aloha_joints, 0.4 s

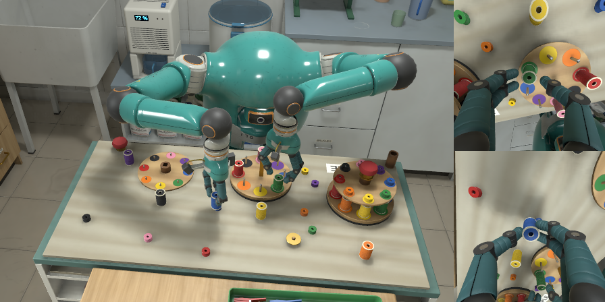R joints 122 62 -69 92 -77 102 42, 538 -155 85, 0 0 -100, -95 -31 0, 18, tips 0 -17 145, 12 18 146, -12 17 146. L joints 146 49 -93 100 -61 82 -40, 458 17 88, 0 -1 -100, -45 -89 0, 34, tips 0 26 146, 12 -25 147, -12 -25 146. Torso joints 357. Base. Camera 1326 -158 920, -76 3 -65, 3 100 1
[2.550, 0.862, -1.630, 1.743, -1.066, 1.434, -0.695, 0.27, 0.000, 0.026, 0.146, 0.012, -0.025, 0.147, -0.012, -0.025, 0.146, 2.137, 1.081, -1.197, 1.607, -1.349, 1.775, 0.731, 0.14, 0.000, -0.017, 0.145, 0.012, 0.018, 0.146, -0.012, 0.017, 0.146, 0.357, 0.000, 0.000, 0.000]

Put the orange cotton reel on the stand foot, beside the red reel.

[2.524, 0.918, -1.633, 1.635, -1.074, 1.500, -0.854, 0.28, 0.000, 0.027, 0.146, 0.012, -0.026, 0.147, -0.012, -0.025, 0.146, 2.208, 0.982, -1.173, 1.666, -1.288, 1.802, 0.919, 0.02, 0.000, -0.007, 0.141, 0.012, 0.009, 0.143, -0.012, 0.008, 0.143, 0.357, 0.000, 0.000, 0.000]
